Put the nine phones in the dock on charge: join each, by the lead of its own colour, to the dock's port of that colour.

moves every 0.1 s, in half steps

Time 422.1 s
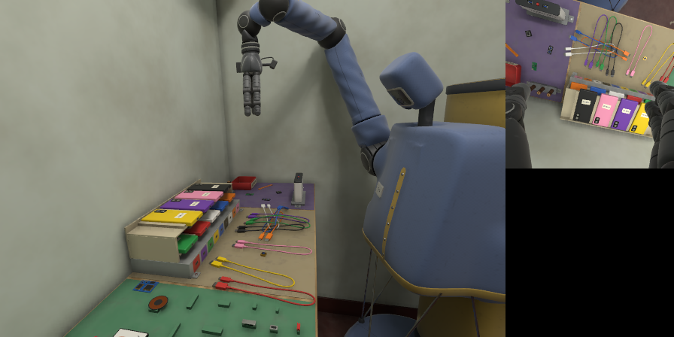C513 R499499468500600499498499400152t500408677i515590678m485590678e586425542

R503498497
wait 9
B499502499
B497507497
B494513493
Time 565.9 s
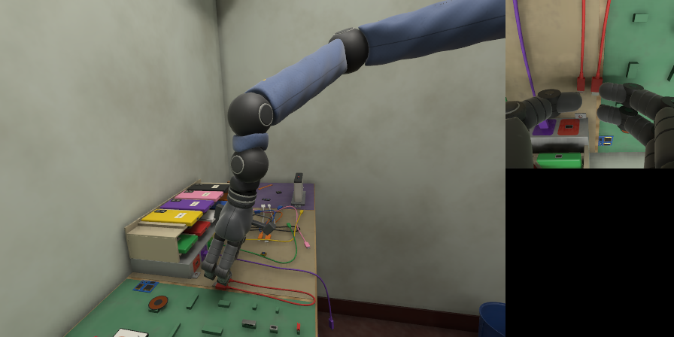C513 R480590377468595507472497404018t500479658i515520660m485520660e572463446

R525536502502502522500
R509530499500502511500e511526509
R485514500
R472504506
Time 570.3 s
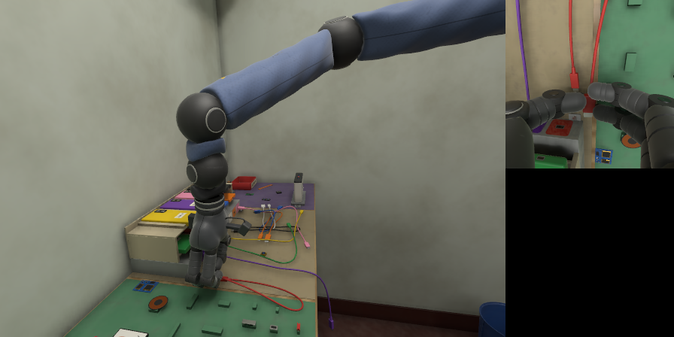C513 R473590375492599515473512405004t500484658i515506658m485515661e558461422

Rt500506497i500498499m500491495
Rt500507497i500498499m500490495
Ri500498499
R500498496498500499500
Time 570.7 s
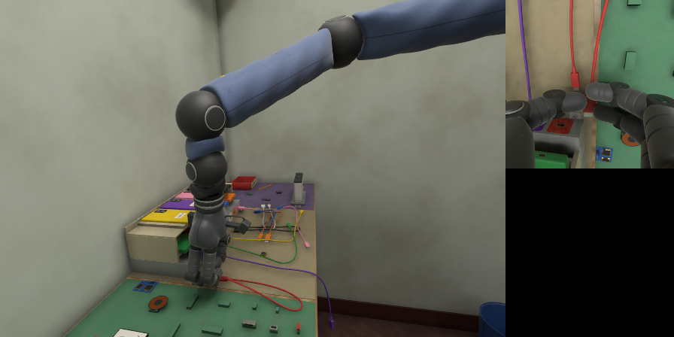C513 R473590375493599515473512405003t500485659i515504657m485515662e558461422

R499504487490498498500t500508496i500498500m500488494
R500510480482498497500
R499516482482498497500
R499520487488498497500i500498500m500486493
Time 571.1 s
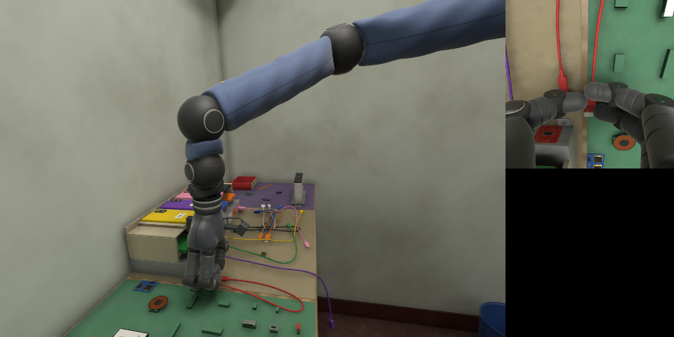C513 R472593372495600503474502403001t500485659i515503657m485516662e559464425

R502522490494498500500
R502518494t500506497m500489495
R502508496t500502499i500501500m500496498
R501502498500500500500t500499500i500502500m500501500
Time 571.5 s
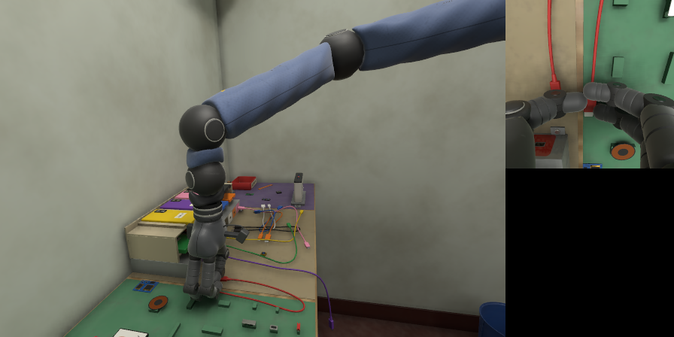C513 R473596371495600501475500403001t500485659i515502657m485516663e560467425

Rt500498500i500504500m500503500
Rt500496500i500505500m500504500
Rt500494500i500508501m500506500
Ri500513502m500503499
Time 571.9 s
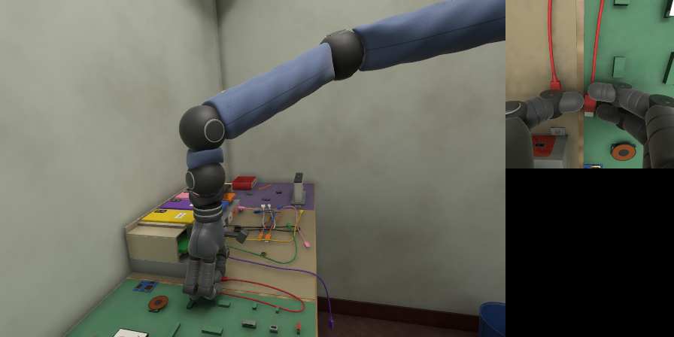C513 R473597371495600501475500403012t500480659i515509658m485520662e560468425

R502496496i500511502m500501498
Ri500508502
Rm500499499
R501496498
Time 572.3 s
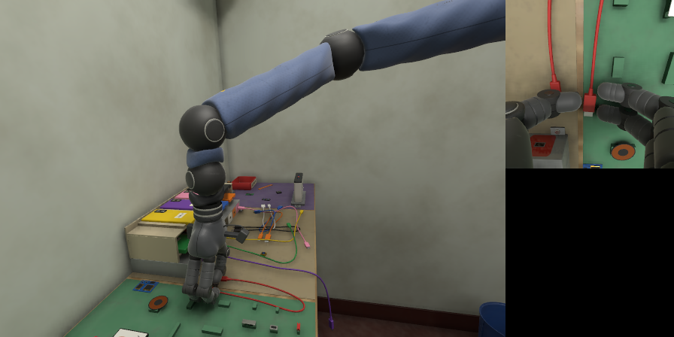C513 R473596371495600501475500403018t500479659i515519660m485520661e560468425

R501484498i500501500
R498470499
R493458501502500505500
R490452502502500510500e502470512
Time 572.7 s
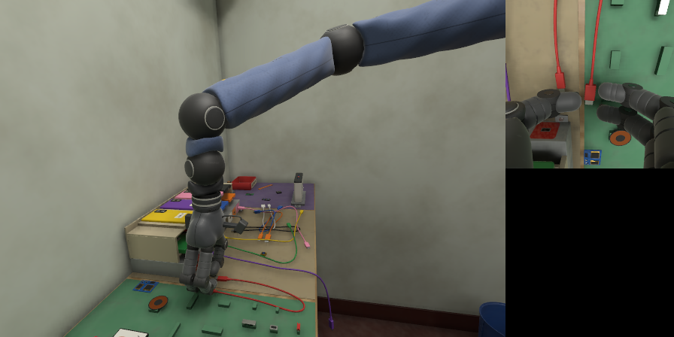C513 R471590371492600502475500403019t500478659i515519660m485520661e560464427

R488454502502500510500e502470510
R489462500502500510500
R494478500
R500492500
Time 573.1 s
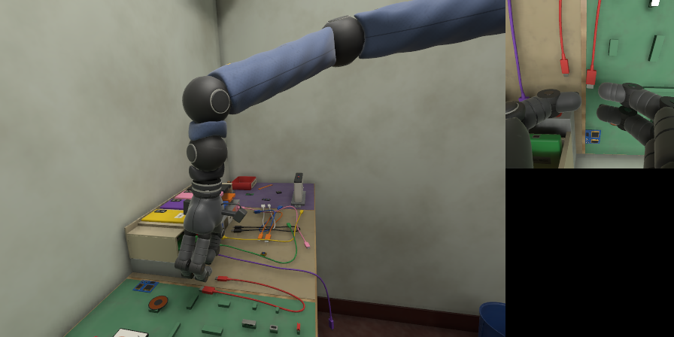C513 R469583372487599503475500403019t500478659i515519660m485520661e561459429

hold
hold
hold
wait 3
R509522495503502497500
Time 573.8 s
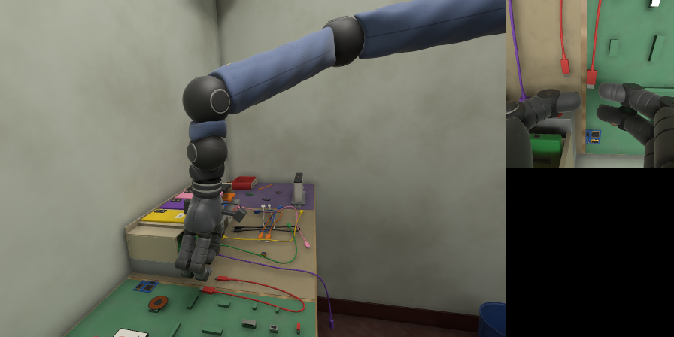C513 R469584372487599504475500403019t500478659i515519660m485520661e561459429

R515546491509504495500
R513554490509504493500
R510546491507502494500
R509538495
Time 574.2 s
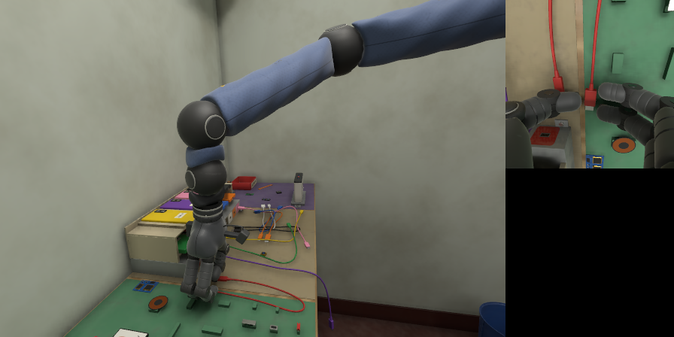C513 R472596371492599509473507404019t500478659i515519660m485520661e558465423

R506526496
R503512499
hold
Ri500501501
hold
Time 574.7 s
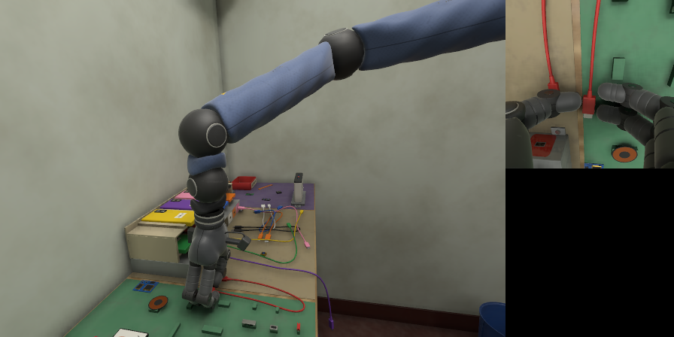C513 R472598371492599509473506404018t500478659i515519659m485520661e558468422

Rt500505500i500497501m500495499
Rm500494499
Rt500505500i500496501
Rt500504500i500496501m500495500
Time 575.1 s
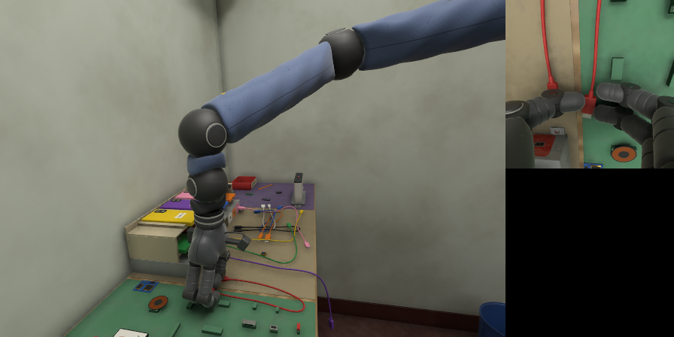C513 R472598370492599509473506404010t500483659i515516659m485515660e558468422

Rt500498500i500496501m500501500
Ri500496501
Ri500495500
Ri500495500
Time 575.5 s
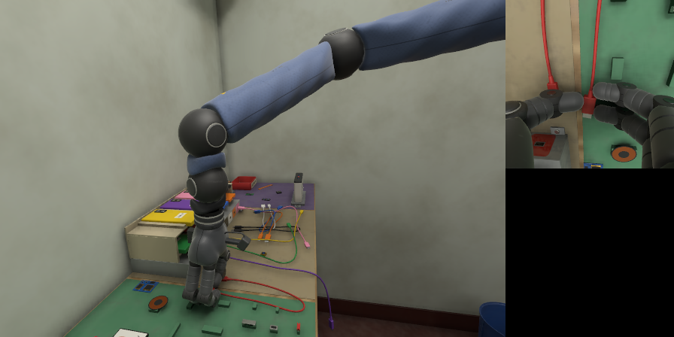C513 R472598370492599509473506404010t500481659i515512660m485516660e558468422

Ri500495500
Ri500496501
Ri500496501
Ri500496501
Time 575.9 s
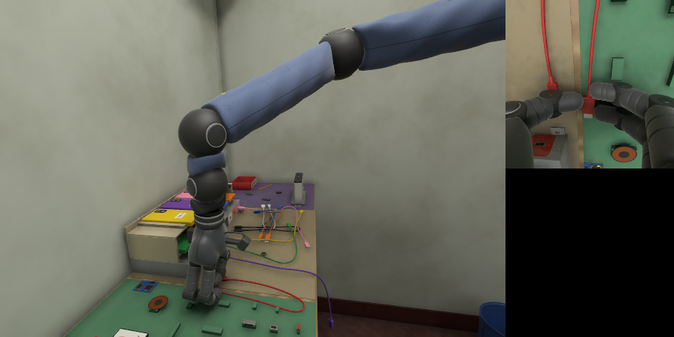C513 R472598370492599509473506404009t500481659i515508660m485516660e558468422

Ri500495500
Rt500504498i500499499m500498499
R502498501t500505498i500499499m500497499
R502486501t500506498i500498499e495492496
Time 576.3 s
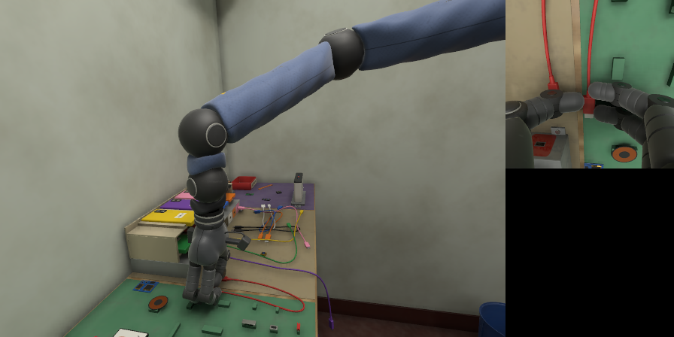C513 R473598371492599509473506404007t500482658i515508660m485515660e558468422

R502470501m500497499e494480498
R501458498t500505498i500496498m500497499
R502460496i500495497m500496498
R502476496t500506497i500494497
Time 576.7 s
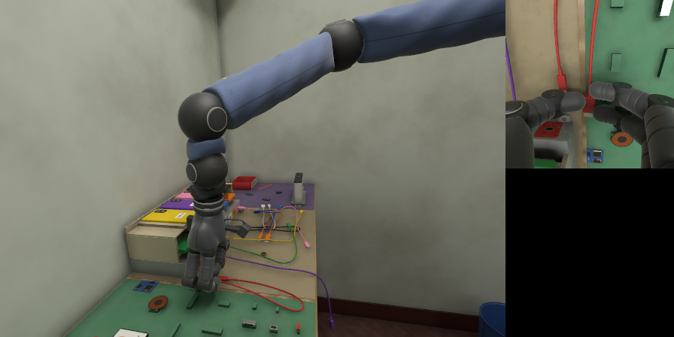C513 R473590371492599509473506404006t500483659i515508661m485515660e558462423

hold
Rt500507497m500495498
Rt500507496i500493496m500494498
R502498501
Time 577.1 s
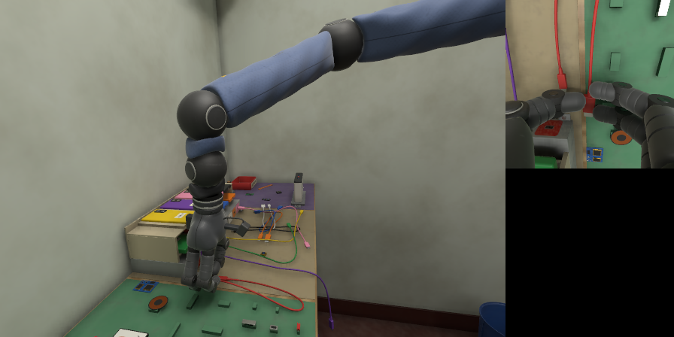C513 R472590371492599509473507404006t500484659i515508661m485515660e558462423

R504498521502498501500t500508495i500492495m500493497
R508500544503496503500
R507502561501494503500
R504504569501494503500
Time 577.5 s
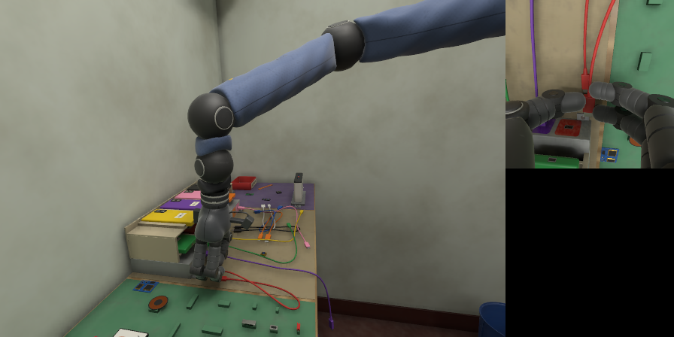C513 R474591382490599510476507403006t500484659i515508661m485515660e562461430

R492508555501494503500
R483510532501496503500
R486506512
R497500503
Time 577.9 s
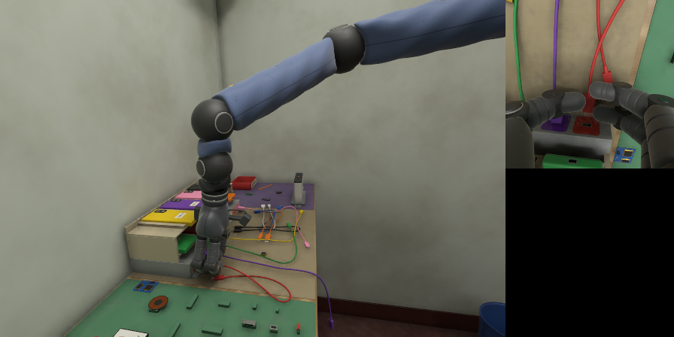C513 R471593389489599510478507403006t500484659i515508661m485515660e564462433

Re499500497
hold
hold
hold
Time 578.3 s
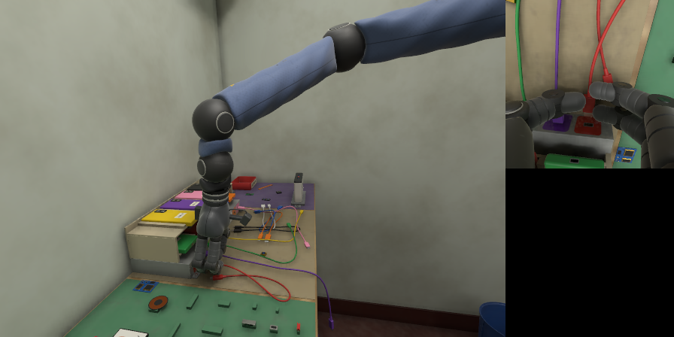C513 R471593389488599510478508403006t500484659i515508661m485515660e564462433

R492498499504500500500
R483496499506500500500
R481496499
R483498499502500501500
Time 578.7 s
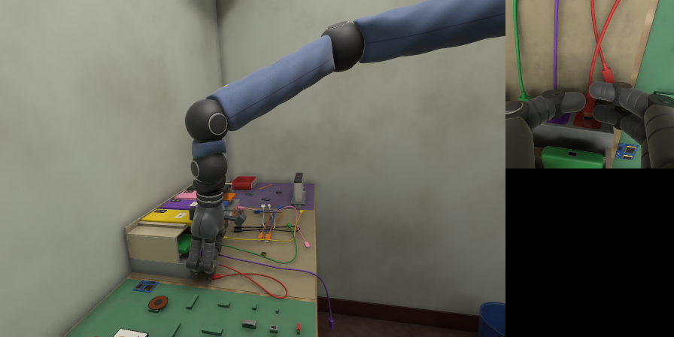C513 R468593389488599513478510403006t500484659i515508661m485515660e562462430

R488498502
R494498500
R496496498
hold
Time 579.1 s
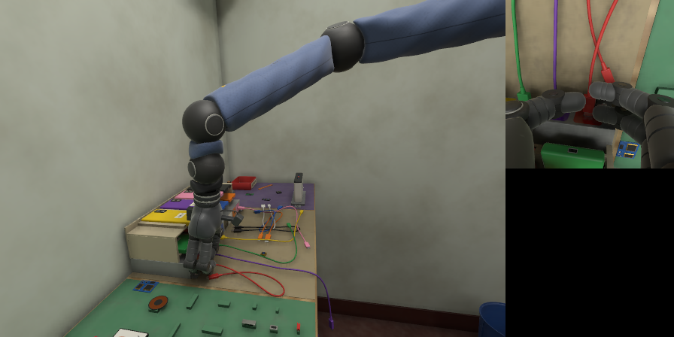C513 R466593390488598513478510403006t500483659i515508661m485515660e561462429

hold
R499498497
hold
hold
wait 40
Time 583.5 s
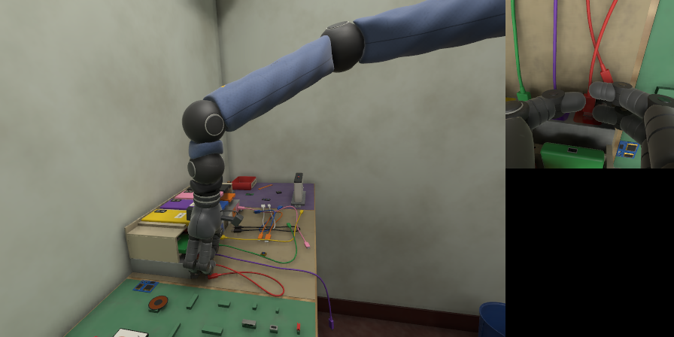C513 R466593390488598513478510403006t500483659i515508661m485515660e561462429

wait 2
Rt500511494i500489494m500491496
R496496498497500501500t500517490i500485491m500486493
R496496500496500500500t500520487i500482489m500484491
R496498500m500483491
R494498498509500499500
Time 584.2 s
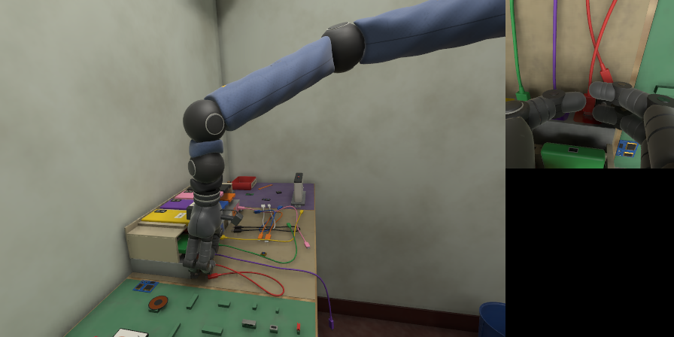C513 R466593390488599511478508403005t500484659i515508662m485515660e562462429

R493498497519500497500t500521487i500481488
R491498496509500499500
R492498499497500503500
R492498503494500504500
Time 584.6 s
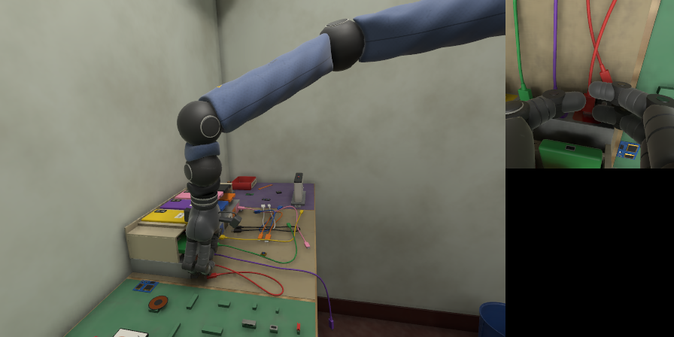C513 R466593390489598516478514403005t500484660i515508662m485514661e560462426

R488500504
R486500503498500504500
R484498502
R489498500501500503500
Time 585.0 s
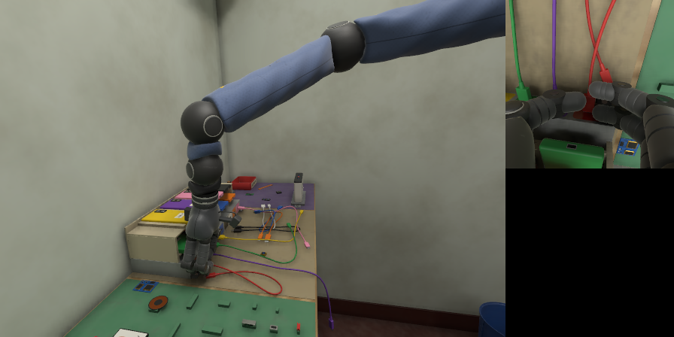C513 R465593390487598515478512403005t500484660i515508662m485514661e560463427

hold
hold
R488498502497500501500
R487498501
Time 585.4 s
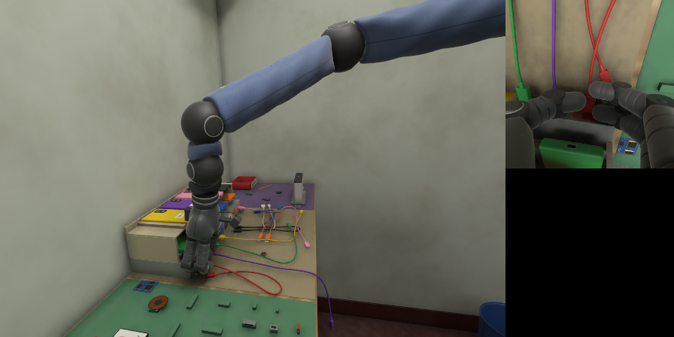C513 R465593390486598515478512403005t500484660i515508662m485514661e561463428

hold
hold
hold
R494498500
R498498499t500521486m500482490e502494501
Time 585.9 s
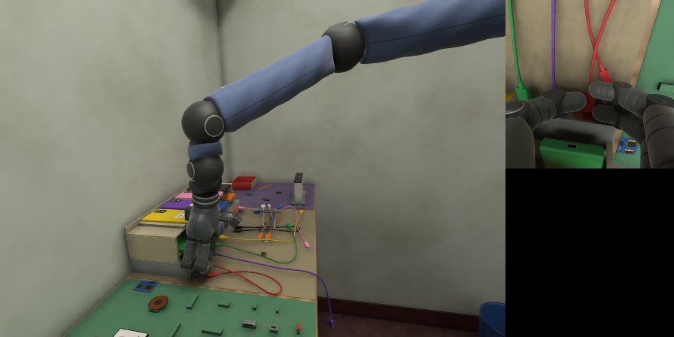C513 R465593390486598514478511403005t500484660i515508662m485514661e561463428

R501498498t500515490i500488491m500487493
Rt500504496i500501495m500497497
Rt500496499i500510498m500504499
Rt500494500i500512498m500505499
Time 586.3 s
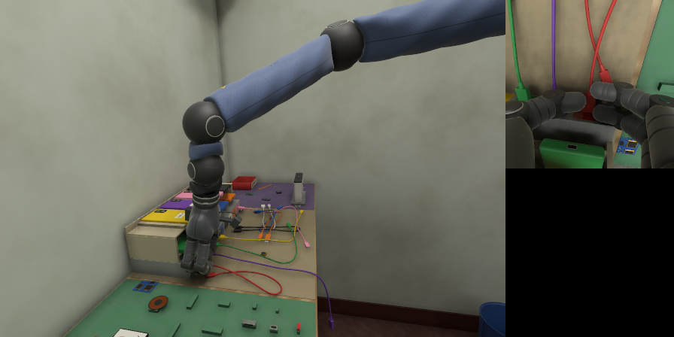C513 R465593390486598514478511403007t500484658i515511660m485515660e561462428

Rt500494500m500506500
Rt500497500i500504500m500506501
hold
Rt500501500
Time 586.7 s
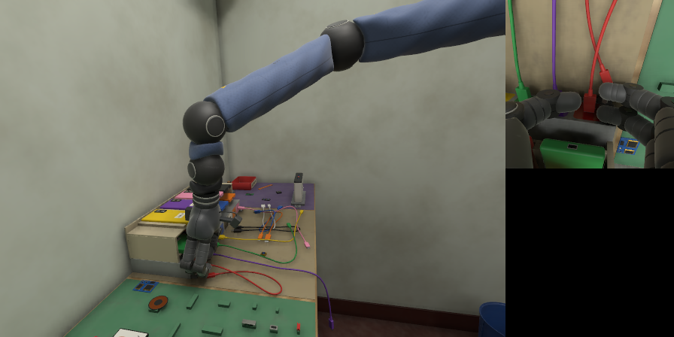C513 R465593390486598514478511403019t500478658i515520660m485520660e561461428

hold
hold
hold
R515482495
R528464490498500499500m500501501
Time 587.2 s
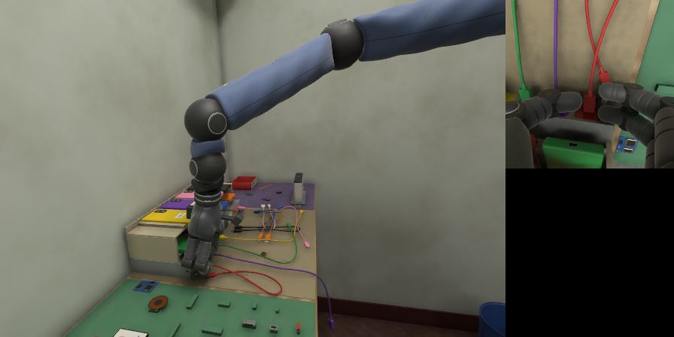C513 R466591390485598514478511403019t500479659i515520660m485522660e561460429

R536450482494490500500m500499500
R534450475490480498500m500498500
R506468474486474496500
R478492474485472494500
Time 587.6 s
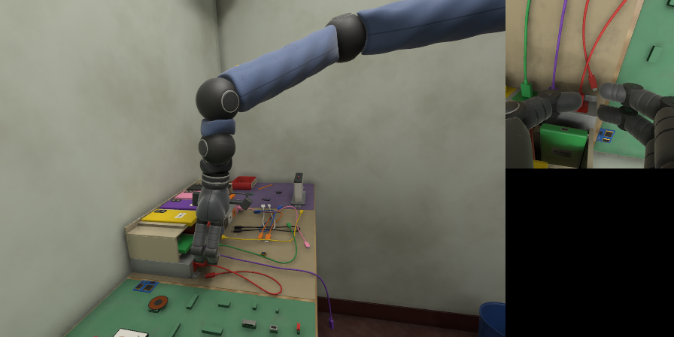C513 R470583385485599504494503400018t500479659i515520660m485520660e565455437

R478502484491482496500
hold
hold
hold
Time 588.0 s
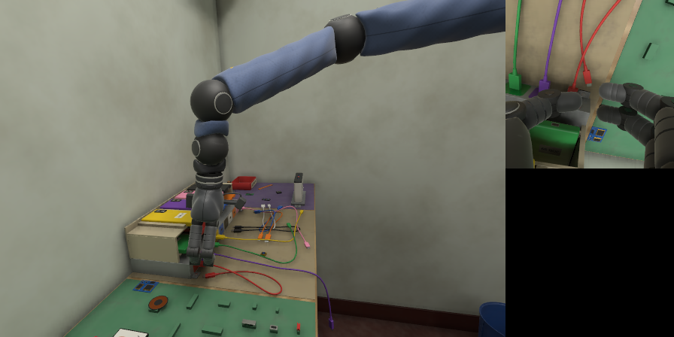C513 R468583384486599500499500400018t500479659i515520660m485520660e565456436

hold
hold
R507520488502512494500t500498500i500502500m500502500
R515542480504524491500
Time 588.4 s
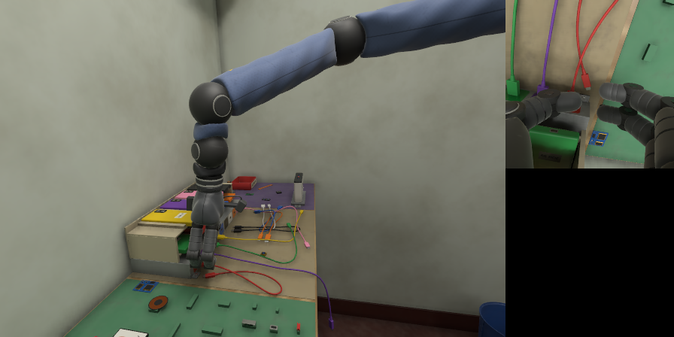C513 R469586382489599502493501400020t500478659i515521660m485521660e564457434

R516546483506524492500
R511536494505518493500e485524468
R507528503e492518482
R504520510
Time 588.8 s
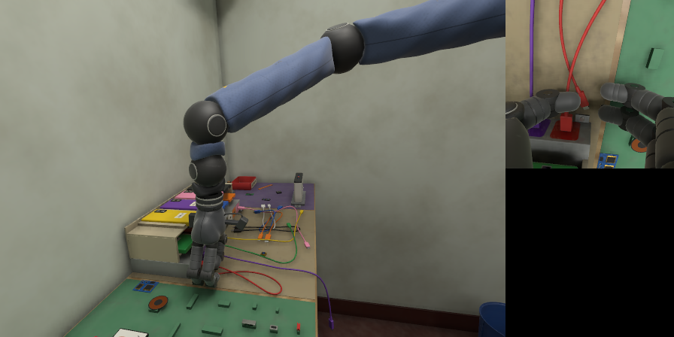C513 R471595382493600505482504402022t500477659i515522660m485522660e561463429

R503518514
R502518512t500501500
R501512503t500502500i500498499m500498499
R500506494t500499502i500498500m500498500
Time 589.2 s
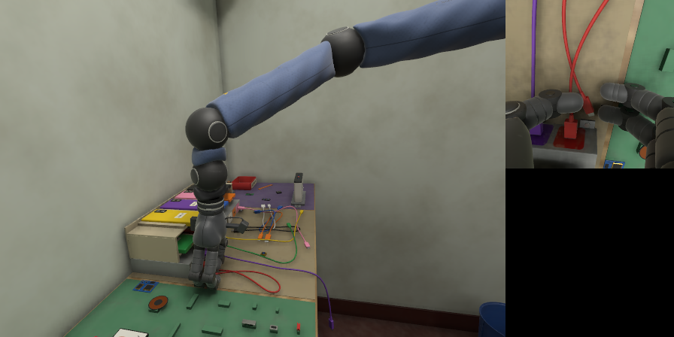C513 R471597384493600505482504402018t500481657i515521660m485521660e562465429

R500502489t500500501i500498499m500497499
R501502487t500502500i500497499m500496499
R502502494t500505499i500495498m500495498
R502502501t500506498i500495498m500495498
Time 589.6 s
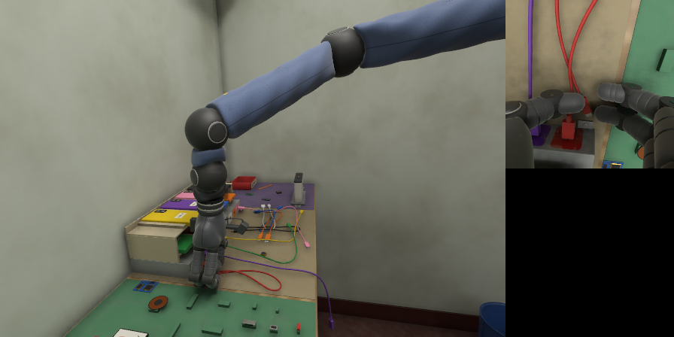C513 R471598383493600505482504402010t500484656i515517658m485516659e561465428

R502504501t500505498i500495498m500496498
R502506496t500495504i500502502m500502502
Rt500493505m500504502
Rt500492506m500504502
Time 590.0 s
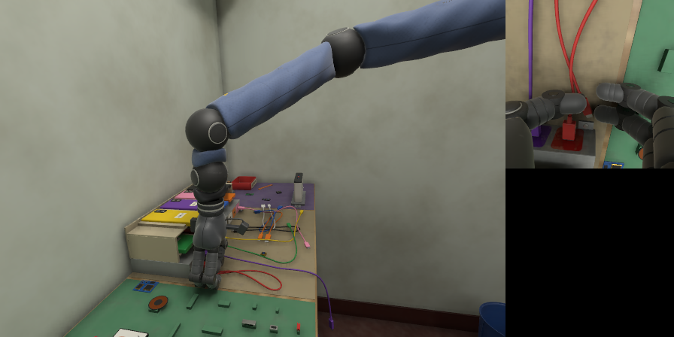C513 R471598383493600505482504402011t500484655i515517659m485517659e561466429

Rt500492506m500502501
Rt500493507
Rt500492507
Rt500492507
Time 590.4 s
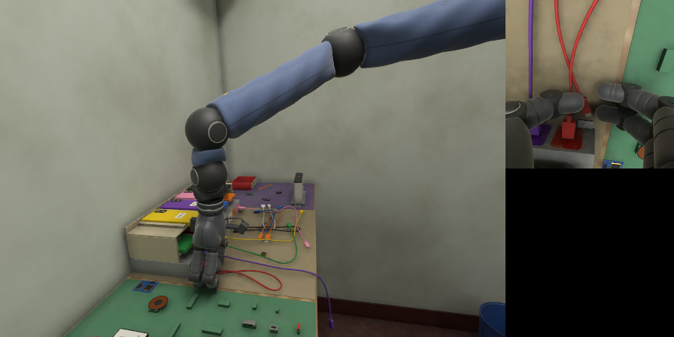C513 R471597383493600505482504402014t500482657i515518660m485518660e561466428

Rt500492507
hold
Rt500492507
Rt500492507
hold
Rt500492507
Rt500492508
hold
hold
hold
Rt500491507
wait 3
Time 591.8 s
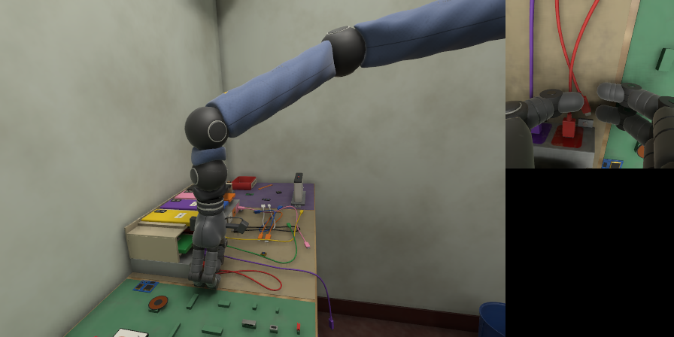C513 R471597383493600506482504402014t500481658i515518660m485518660e561465428

R505494498t500489507i500502500m500501500
R511476500499500502500t500488507
R524472514505498515500
R538474529510496528500t500496501
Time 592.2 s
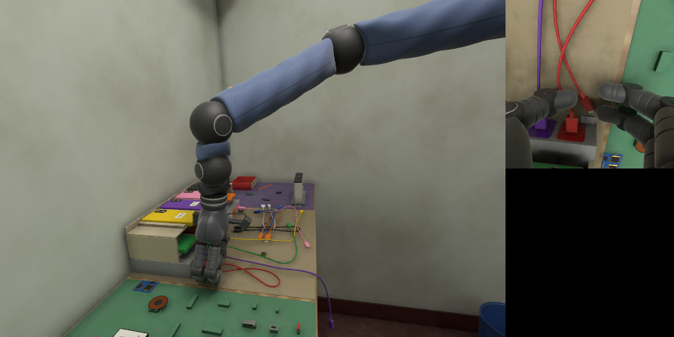C513 R473594385488599507482505402026t500471665i515519660m485519660e564462434

R546482534511494535500t500503497e554478585
R547492537511494535500t500508495
R536504528508494527500t500508495
R521512517505496519500
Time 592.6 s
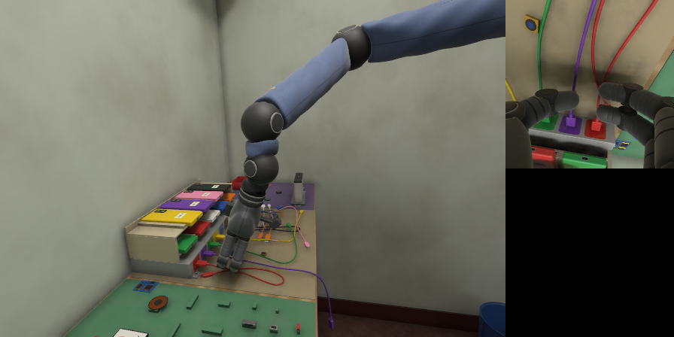C513 R482592393464592515485510402020t500477660i515520660m485519660e576459451

R510518506502498510500t500502498
R508520501
R517512496
R531502493
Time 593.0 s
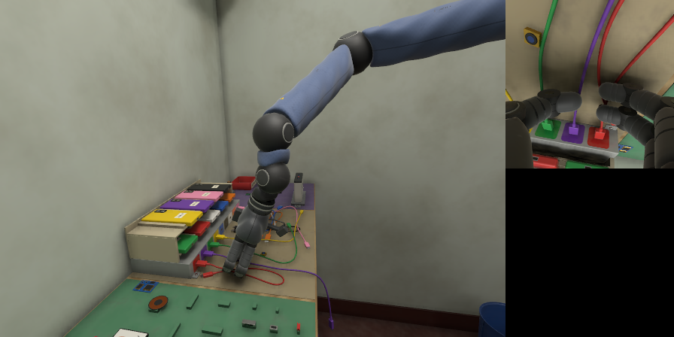C513 R484596394460591515485510402018t500479659i515520660m485519660e578462453

R538498492e510498513
R537498494502500501500
R535496495i500500501
R531494493500500500500
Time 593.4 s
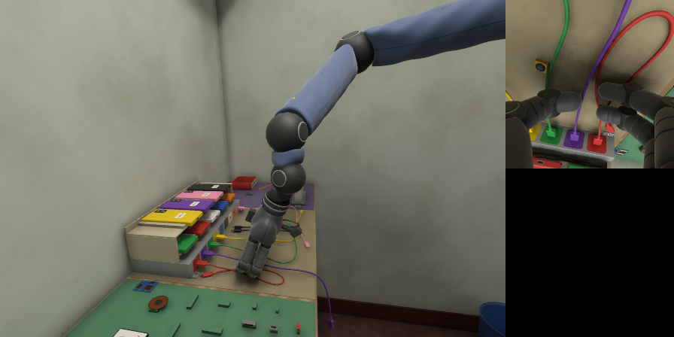C513 R492596393460590516485511402018t500479658i515520660m485519660e580461456

R512476492497498497500
R489458489495496491500
R455452483491492479500e477466477
R429460479488488467500
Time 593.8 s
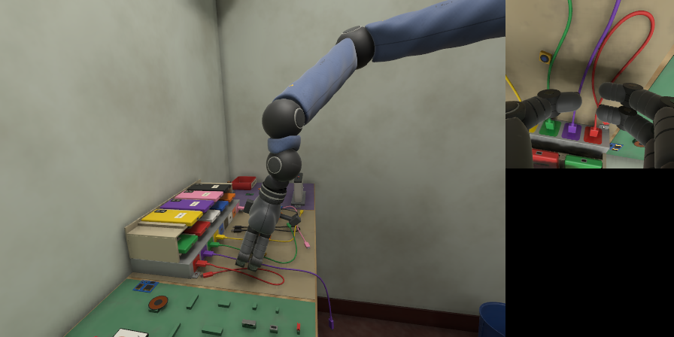C513 R490589391466594511490507401018t500479658i515520661m485519660e579456455

R426464476487486464500
R439472479489486469500
R467480486494492484500
hold
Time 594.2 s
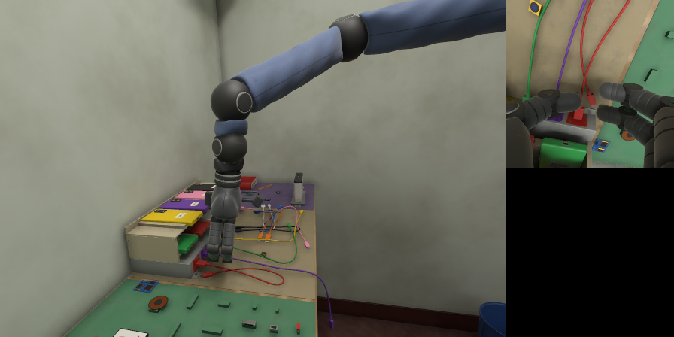C513 R477584387487599500499500400018t500479658i515520661m485519660e570453444

hold
hold
hold
R499498497
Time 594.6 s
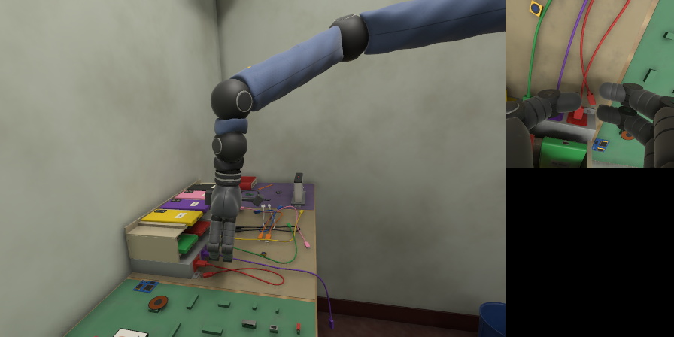C513 R478583387486599500499500400018t500479658i515520661m485519660e570453444

R499498497
R499498497
hold
hold
